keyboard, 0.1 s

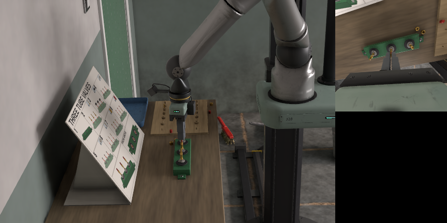R -3 805 1550, -1 100 0, 21 0 98, 4. Base. Camera 893, -2 42 91, 100 6 0

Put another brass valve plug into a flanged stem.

> f2 x4
